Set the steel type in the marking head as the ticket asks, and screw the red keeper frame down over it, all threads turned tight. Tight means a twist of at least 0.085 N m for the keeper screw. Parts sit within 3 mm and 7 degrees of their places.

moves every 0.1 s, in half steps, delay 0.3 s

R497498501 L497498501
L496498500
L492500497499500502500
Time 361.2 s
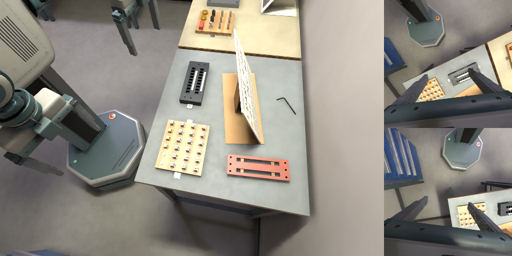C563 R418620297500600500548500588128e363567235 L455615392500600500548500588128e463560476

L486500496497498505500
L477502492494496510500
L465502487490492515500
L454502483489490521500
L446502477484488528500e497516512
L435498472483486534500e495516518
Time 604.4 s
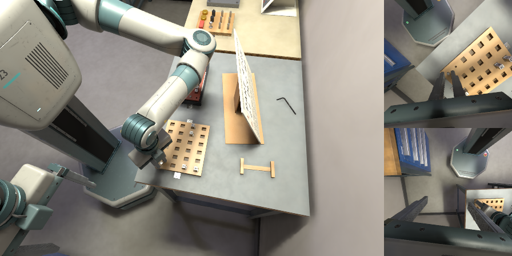C563 R426620258500600500537500593128e380570190 L461678305500600500570500572020e497616382

hold
L499506502
L499512502
L499514502
L499512502
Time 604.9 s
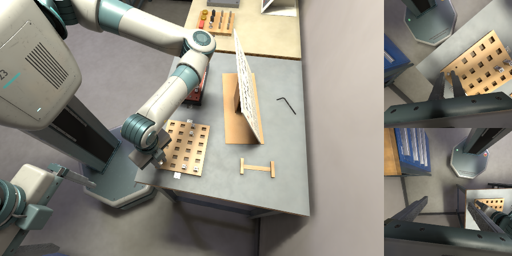C563 R426620258500600500537500593128e380570190 L461678305500600500567500574020e497616382

hold
hold
hold
L500498504499500502480
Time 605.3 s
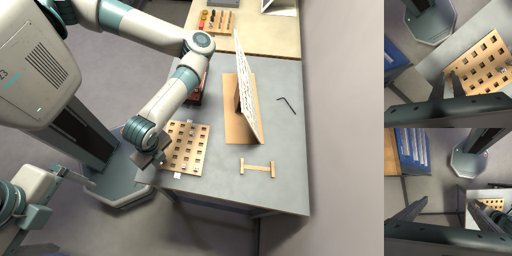C563 R426620258500600500537500593128e380570190 L461681305500600500567500574020e496618382

hold
hold
L499498502
L499496502
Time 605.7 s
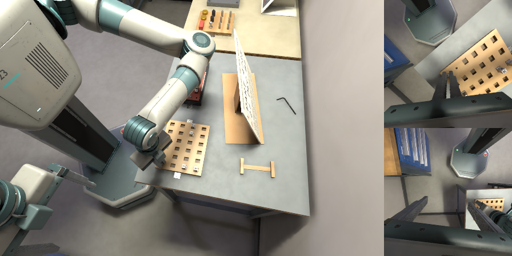C563 R426620258500600500537500593128e380570190 L461681305500600500567500574009e496618382

L499486502
L499470502
L501448506
L501434513
L508438536
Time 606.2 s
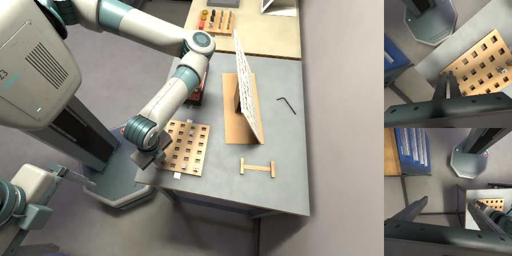C563 R426620258500600500537500593128e380570190 L461681306499600500567500574008e497618383

L517450563
L527468595
L536482622
L541492640
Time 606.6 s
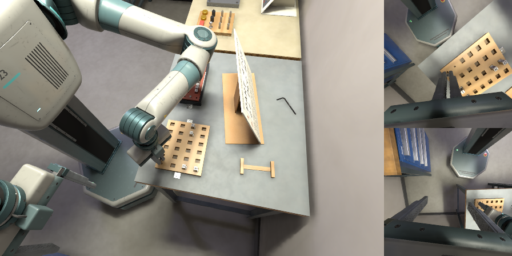C563 R426620258500600500537500593128e380570190 L461672307500600500567500574008e498613383

L541496647
L542498650e492482665
L543498648
L543498648
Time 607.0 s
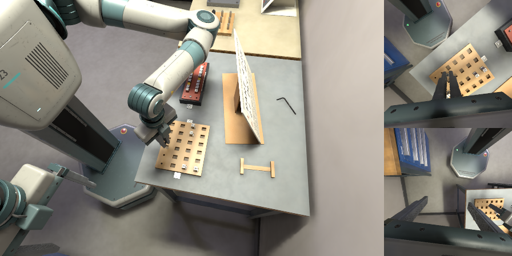C563 R426620258500600500537500593128e380570190 L467668323500600499567501574008e501611401

L543500648
L542500650
L542498650501500498500
L543498651
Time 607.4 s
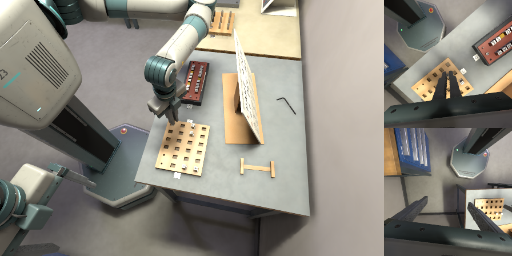C563 R426620258500600500537500593128e379570190 L474668346500600499567501574008e499608427

L543498648
L543498648
L543498648
L543498648
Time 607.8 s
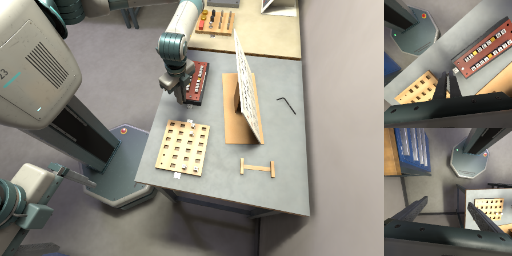C563 R426620258500600500537500593128e379570190 L481668369500600499567501574008e490604454

L543498648
L543498648
L542498646
L537498631
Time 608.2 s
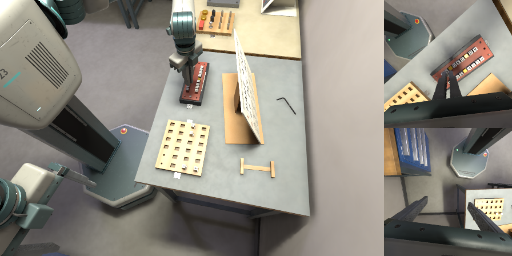C563 R426620258500600500537500593128e379570190 L488668392500600499567501574008e475599477

L531498608
L521502575
L513508546
L505518525
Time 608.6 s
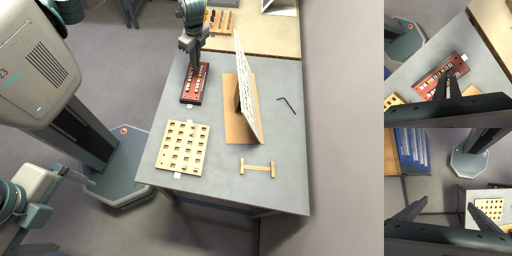C563 R426620258500600500537500593128e380570190 L495668415500600499567501574008e458593492

L502526511
L500522504
L497514501
hold
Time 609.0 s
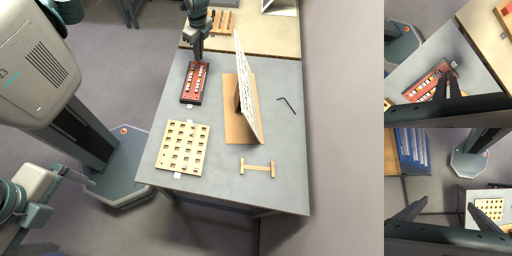C563 R426620258500600500537500593128e380570190 L498670425500600500567500574008e452590496

hold
hold
hold
hold
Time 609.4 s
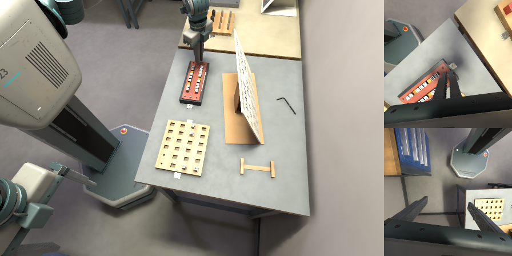C563 R426620258500600500537500593128e380570190 L498673425500600500567500574008e452591496

L498502499
L498506499
L498508499
L498510499
L498508499
L497506501500508500500
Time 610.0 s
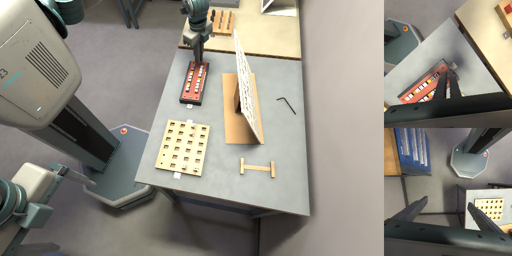C563 R426620258500600500537500593128e380570190 L498673425500600500567500574008e453591496

L497504501500546500500
L497500501500590500500
L497500501500624500500
L497500501500642500500e507496497
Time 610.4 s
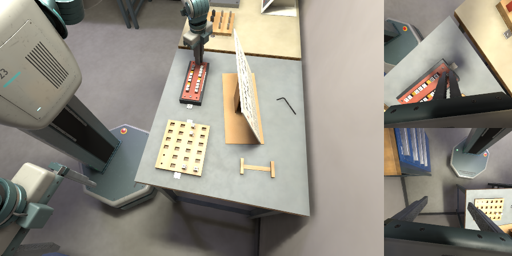C563 R426620258500600500537500593128e380570190 L498675425500600500569500573008e453591496

L499500502501650498500
L499500502501652498500
L499500502501654498500
L499500502501652498500
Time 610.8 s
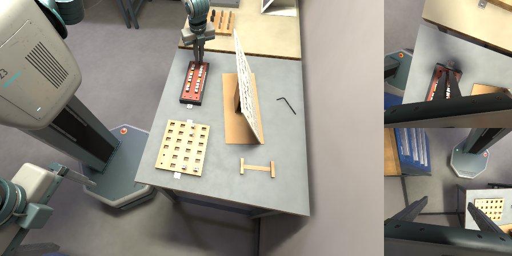C563 R426620258500600500537500593128e380570190 L498675425500600500598500518008e453591495

L499500502501652498500
L500500500500652500500
L500500500500654500500
L502500501500654500500
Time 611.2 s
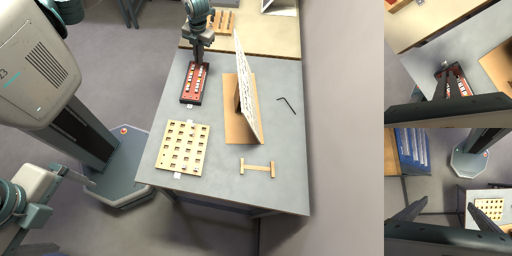C563 R426620258500600500537500593128e380570190 L498675425500600500580500440008e453591495

L502500501498654499500
L500500500498652499500
L501500498498652499500e502496501
L501500498498646499500
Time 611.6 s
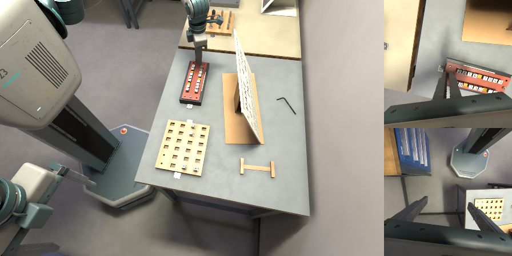C563 R426620258500600500537500593128e380570190 L498675425499600500510500401008e453591495

L501500498498608499500
hold
hold
L501500498499510497500
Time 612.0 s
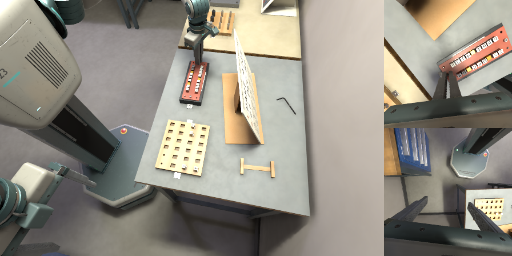C563 R426620258500600500537500593128e380570190 L498675425499600500436500424008e453591495

hold
hold
hold
L501500498500498500510
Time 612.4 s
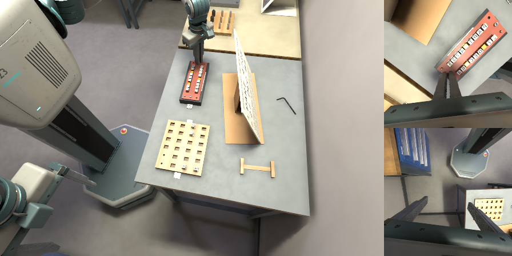C563 R426620258500600500537500593128e380570190 L498675425499600500422500437008e453591495

L501500498500498500506
hold
hold
L496498500499492497500
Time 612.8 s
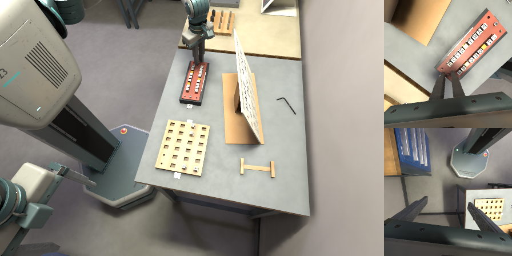C563 R426620258500600500537500593128e380570190 L498675425500600500422500437018e453591495

L497498501499454497500
L498498499500408500500
L498498499500372500500
L498498499500356500500
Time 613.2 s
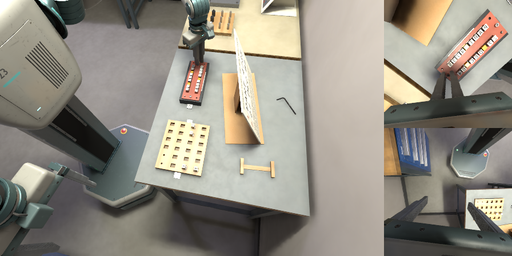C563 R426620258500600500537500593128e380570190 L498675425500600500424500435014e453591495

L498498499500350500500
L497496501500346500500
L497498501500344500500
L498496499500344500500e507496497
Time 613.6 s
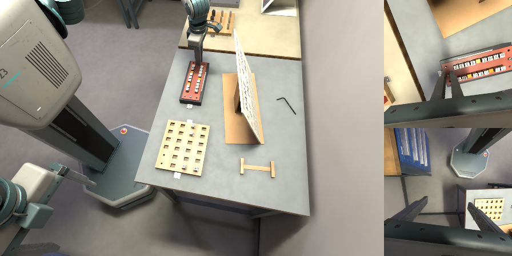C563 R426620258500600500537500593128e380570190 L498675425500600500478500402014e453591495

L498498499500346500500
L498498499500346500500
L497498501500346500500
L497498501500344500500
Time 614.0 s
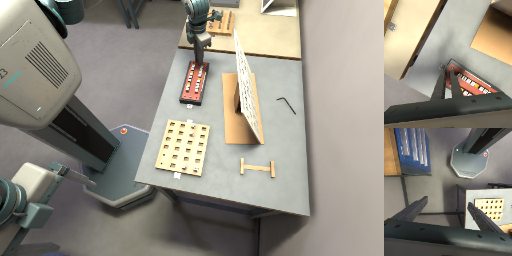C563 R426620258500600500537500593128e380570190 L498675425500600500558500419014e453591495

L498496499500344500500
L498498499500344500500
L498498499500346500500
L498498499500346500500
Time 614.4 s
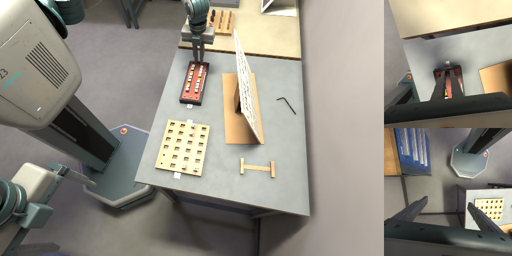C563 R426620258500600500537500593128e380570190 L498675425500600500599500488014e453591495

L497498501500346500500
L497496501500344500500
L497496501500344500500
L497498501499344502500e503498499
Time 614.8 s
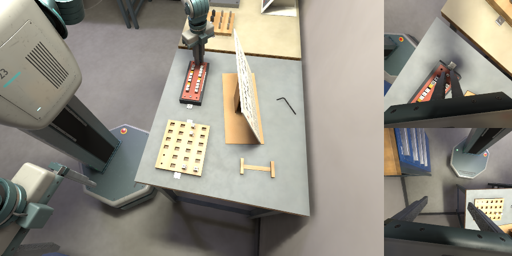C563 R426620258500600500537500593128e380570190 L498675425500600500576500566014e453591495

L498498499500346500500
L498498499500346500500
L498498499500346500500
L498498499500344500500
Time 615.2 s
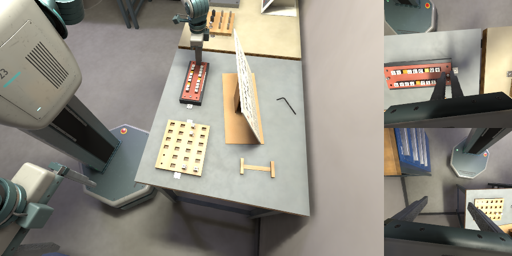C563 R426620258500600500537500593128e380570190 L498675425500600500502500600014e453592496

L498498499500344500500
L497498501500344500500
L498498499500346500500
L498496499500352500500
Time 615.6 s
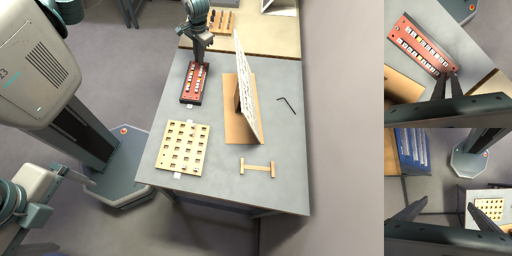C563 R426620258500600500537500593128e380570190 L498675425500600500427500568014e453592495

L498498499500392500500
L498498499498436499500
hold
L497498501500490500486
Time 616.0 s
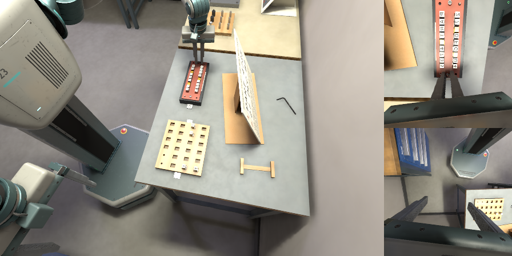C563 R426620258500600500537500593128e380570190 L498675425499600500400500494014e453592495

hold
hold
hold
L500498500501508498500e507494497
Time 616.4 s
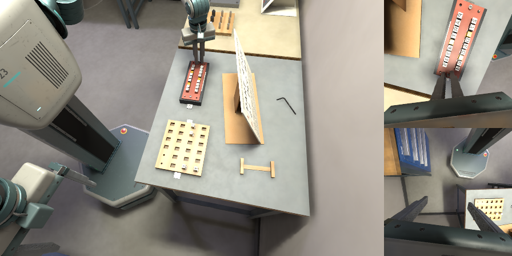C563 R426620258500600500537500593128e380570190 L498675425500600500403500475009e453592496

L500498500501548498500
L500498500501592498500
L500498500498628499500
L500498500498644499500
L500498500498650499500
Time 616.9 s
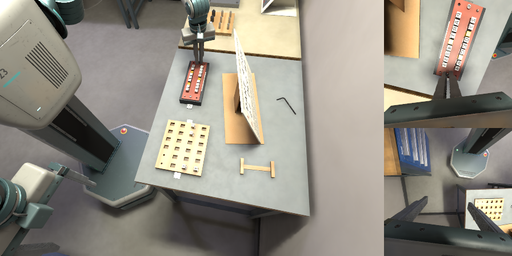C563 R426620258500600500537500593128e380570190 L498675425500600500402500481008e453591495

L500498500501654498500
L500498500501654498500
L500498500501656498500
L500498500498656499500
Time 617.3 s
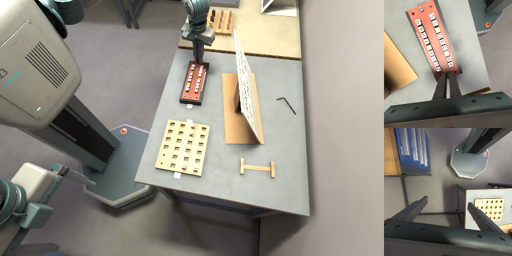C563 R426620258500600500537500593128e380570190 L498675425499600500413500549008e453591495

L500498500498656499500
L500498500498654499500
L500498500499654497500
L500498500501656498500e504494500
